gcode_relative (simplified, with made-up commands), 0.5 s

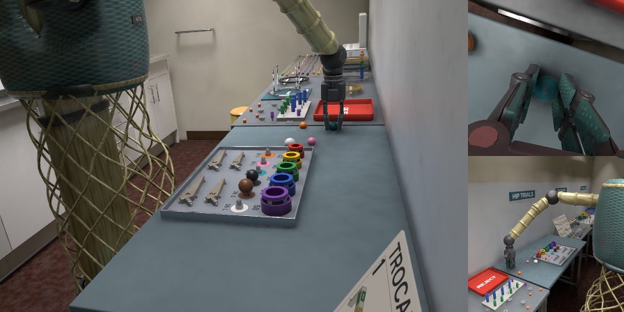R 785 213 26, 0 0 -100, 100 7 0, 29. Base. Camera 919 -1125 431, -34 87 -35, 94 33 -9

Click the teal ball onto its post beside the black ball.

G91 G1 X-4.1 Y-11.5 Z31.7 A0.0 B0.0 C0.0 S0.0
